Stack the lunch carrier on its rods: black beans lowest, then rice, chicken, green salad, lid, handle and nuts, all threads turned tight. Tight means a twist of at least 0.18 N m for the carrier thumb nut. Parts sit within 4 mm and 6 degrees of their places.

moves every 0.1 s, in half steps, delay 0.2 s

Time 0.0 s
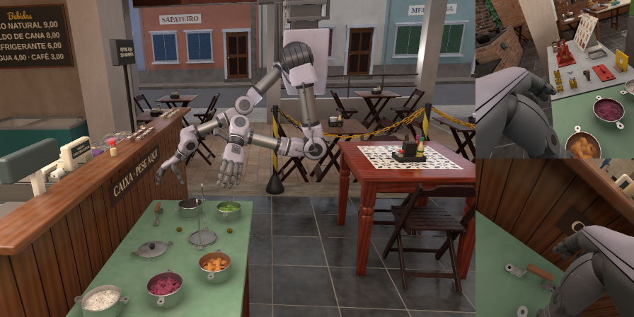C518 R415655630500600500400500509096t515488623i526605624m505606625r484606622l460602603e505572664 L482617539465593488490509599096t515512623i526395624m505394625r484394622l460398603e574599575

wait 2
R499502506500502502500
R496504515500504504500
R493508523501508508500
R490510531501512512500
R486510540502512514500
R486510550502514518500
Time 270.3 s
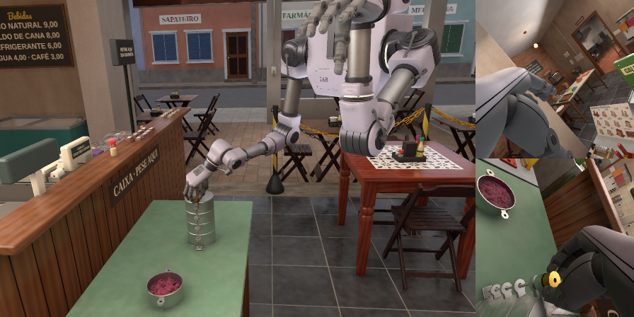C518 R454646562490595528407501464017t515531624i522563625m505564625r489540562l473538557e550594597 L538504404459582460562557554096t515512623i526395624m505394625r484394622l460398603e576556451

R492500499502604500500l500501498
R492500501502598500500r500501497l500501498
R494498503502580500500
R496498502502560500500r500501498l500501498
R498498500502532500500
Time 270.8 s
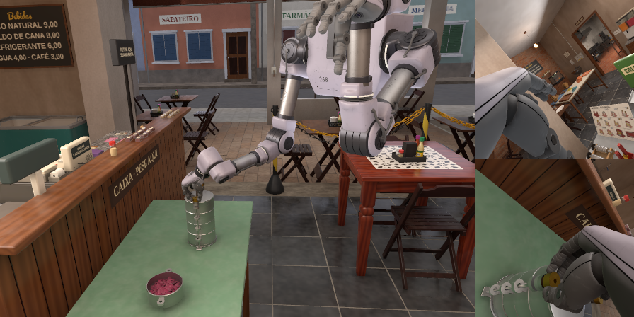C518 R453646562517595525417500555017t514531624i522563625m505564625r488541558l473539553e536592576 L538504404459582460562557554096t515512623i526395624m505394625r484394622l460398603e576556451

hold
Rr500501499l500501499
R500498500500500498500
hold
hold
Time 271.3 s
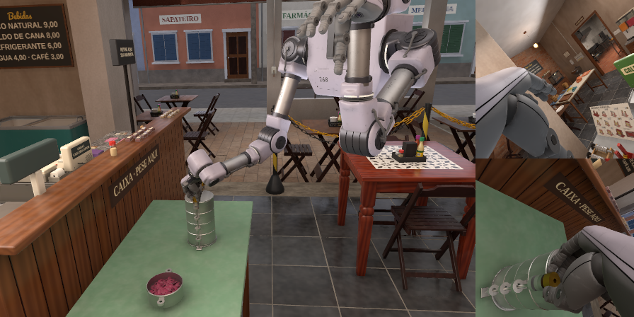C518 R453646562522595522430499571017t514531624i522563625m505564625r488542556l472540551e532590573 L538504404459582460562557554096t515512623i526395624m505394625r484394622l460398603e576556451

hold
hold
R500498498500480500500t502510498i500495499m500495498
R502498498500458500500t500501500i500499500m500499500
R504500498498434500500t499500500i500501500m500501500
R506500497498416500500t499500500
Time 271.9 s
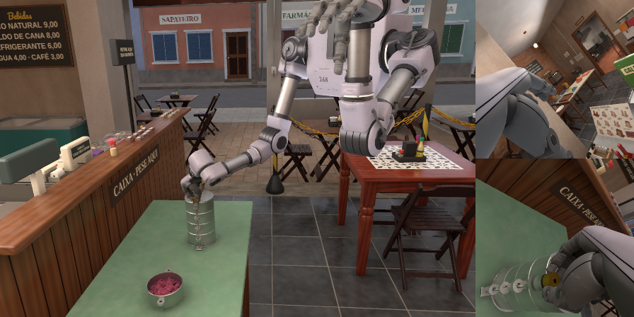C518 R454646562519595525420500559019t515530624i522564625m505564626r488542556l472540551e535592575 L538504404459582460562557554096t515512623i526395624m505394625r484394622l460398603e576556451

R508500501500404500500t499500500i500502500m500501500
R508500503500400500500t499499500m500501500
R507500505498398500500t499499499i500502500m500502500
R507502505498396500500t500499499
R505502506498396500500
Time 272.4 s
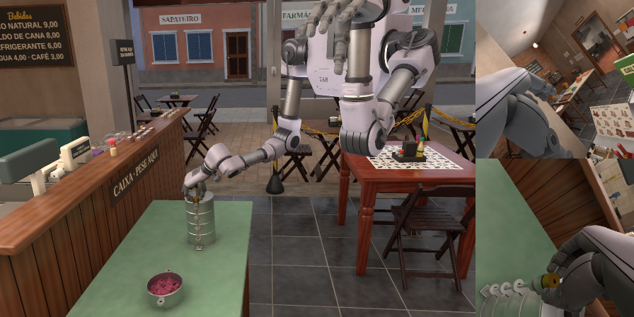C518 R454645562496595531401501485023t514528624i522566625m505566626r488542556l472540551e549595590 L538504404459582461562557554096t515512623i526395624m505394625r484394622l460398603e576556451

R505500506498402500500i500499500
R503498506498412500500i500499500
R503500506498428500500r500499503l500499502
R500500502498458498500i500501500r500498505l500498504
hold
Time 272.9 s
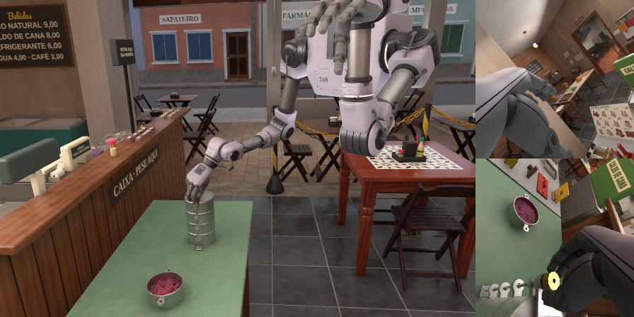C518 R454645563471595515455500411024t514528624i522566625m505567626r488542556l472540551e545587620 L538504404459582460562557554096t515512623i526395624m505394625r484394622l460398603e576556451

R500500500498498498500
Rt501500501
hold
Ri500498500m500497500r500500505l500499505
R500502500500504498500t500503500i500495500m500494499
